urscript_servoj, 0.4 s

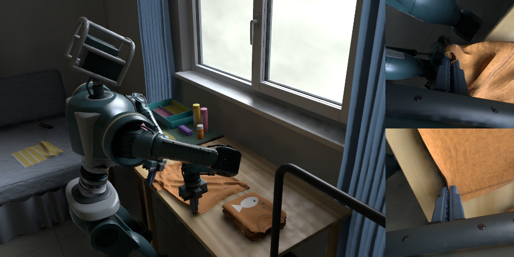R joints 80 46 -124 125 -123 62 0, 293 -182 762, 1 0 -100, 100 0 1, 2. L joints 68 31 -110 118 81 -72 21, 213 87 772, -38 -1 -93, 86 38 -35, 3. Torso joints 396. Base. Camera -272 -1196 1674, 45 79 -42, 86 -52 -5
servoj([1.3972, 0.8058, -2.1688, 2.1816, -2.1519, 1.0843, -0.0049]) # right
rq_move(250) # right
servoj([1.1911, 0.5453, -1.9261, 2.0652, 1.4063, -1.2486, 0.3598]) # left
rq_move(247) # left
set_torso([0.396])
set_base([0.000, 0.000, 0.0000])

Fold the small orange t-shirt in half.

servoj([1.4325, 0.8063, -2.1527, 2.1759, -2.0574, 1.0974, -0.0640]) # right
rq_move(255) # right
servoj([1.2320, 0.5577, -1.9033, 2.1118, 1.4254, -1.2774, 0.3480]) # left
rq_move(255) # left
set_base([0.000, 0.000, -0.0002])
